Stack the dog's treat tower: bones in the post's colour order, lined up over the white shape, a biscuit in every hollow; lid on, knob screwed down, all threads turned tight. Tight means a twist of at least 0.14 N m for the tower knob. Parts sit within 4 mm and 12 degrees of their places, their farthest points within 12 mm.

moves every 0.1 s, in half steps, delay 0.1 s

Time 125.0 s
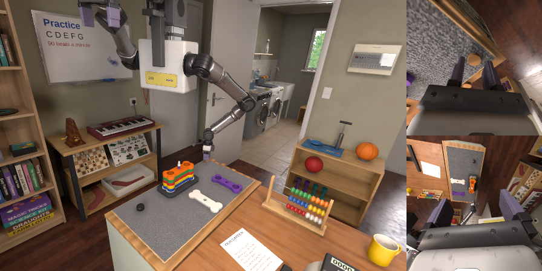C522 R419487429500600500407500538094e399473502 L516679574500600500518500598037e571572570

hold
L501516498500498500500
L501532498
L498534499
L499522502
L500510500
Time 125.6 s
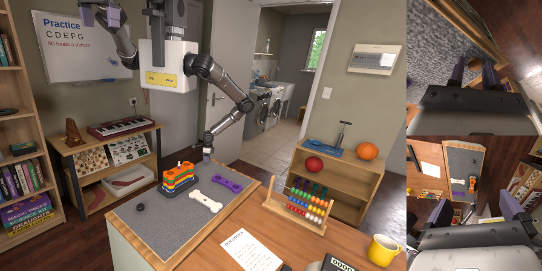C522 R419487429500600500407500538094e399473502 L516683574500600500517500599037e569575570

L500504500
hold
L500500500500500500490
hold
hold
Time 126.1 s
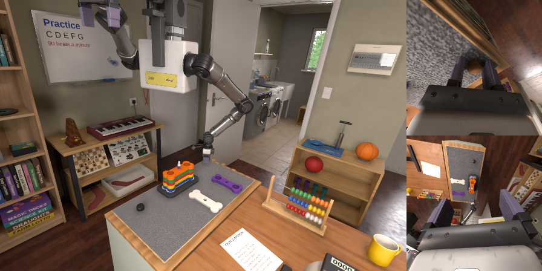C522 R419487429500600500407500538094e399473502 L516685574500600500517500599035e568576570

hold
L500496500
L499482496
L495466488
L486454469500504500500
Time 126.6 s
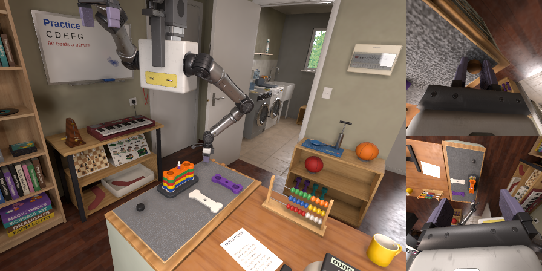C522 R419487429500600500407500538094e399473502 L516682573500600500517500599028e569575570

L473446447500508500500
L464442428500512500500
L458442420500516500500
L456444417500520500500
L455444415500520500500
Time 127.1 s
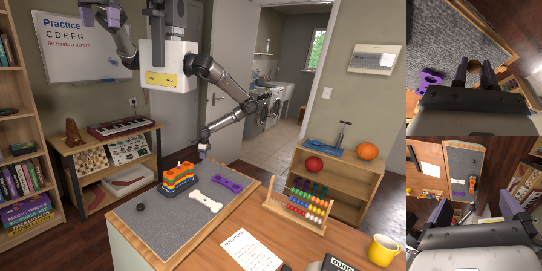C522 R419487429500600500407500538094e399473502 L507668557500600500527500596028e574574561

L456448413500520500500
L454454412500520500500
L452458410500518500500
L453464408500518500500
L453474406500518500500
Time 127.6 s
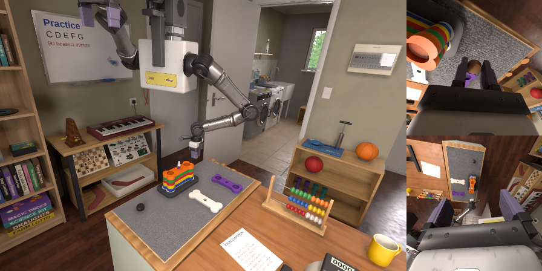C522 R419487429500600500407500538094e399473502 L495655534500600500544500590028e572580546

L453484408500518500500
L459500422500512500500
L469514440500506500500
L482524466
L494524486498502501500
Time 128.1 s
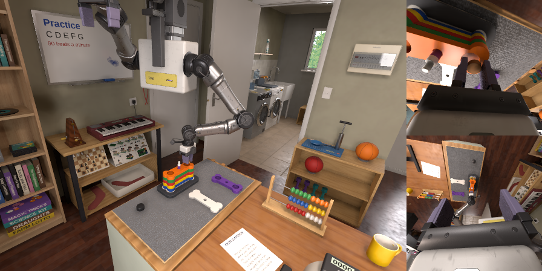C522 R419487429500600500407500538094e399473502 L484654514500600501553499585028e563589532

L500516500
L502506501500500500500
hold
hold
hold
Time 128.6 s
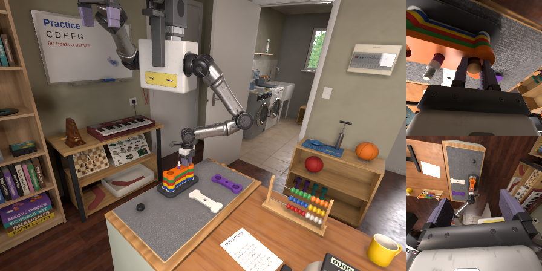C522 R419487429500600500407500538094e399473502 L484657514500600500554500584028e561590531

L500500500500500500509
hold
hold
hold
hold
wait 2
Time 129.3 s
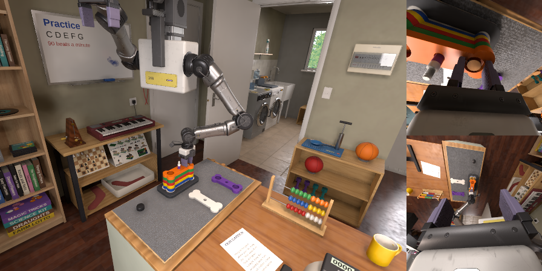C522 R419487429500600500407500538094e399473502 L484657514500600500554500584037e561590531

hold
L503486505
L511474511500502500500
L530478527500508500500
L548490542500516500500
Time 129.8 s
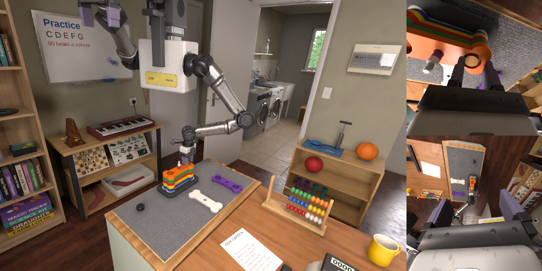C522 R419487429500600500407500538094e399473502 L487654516500600500556500583037e565587531

L555502550500526500500
L551508549500534500500
L548512544500538500500
L548514544500538500500
L548516542500538500500
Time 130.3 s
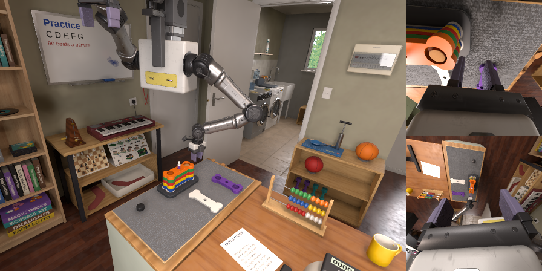C522 R419487429500600500407500538094e399473502 L499655527500600500575500566037e573578531

L546516544500538500500
L547516542500538500500
L547516542500538500500
L547516542500538500500
L546516544500538500500
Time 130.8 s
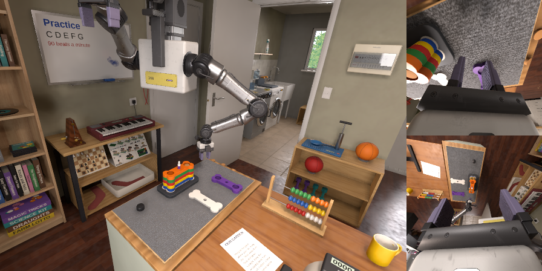C522 R419487429500600500407500538094e399473502 L512659538500600500593500536037e579569529

L546518544500538500500
L547518542501538498500
L547518542501538498500
L545518541500538500500
L546518544500538500500
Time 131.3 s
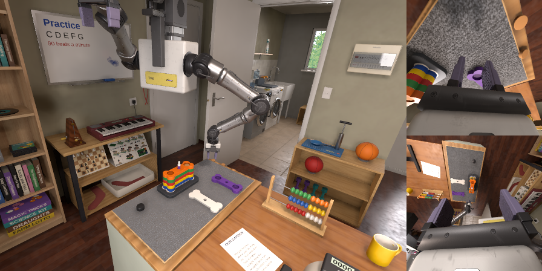C522 R419487429500600500407500538094e399473502 L524664549500600500600500502037e582564529

L547518542500538500500
L545520541500538500500
L545522541500538500500
L545524541500538500500
L545528541500536500500
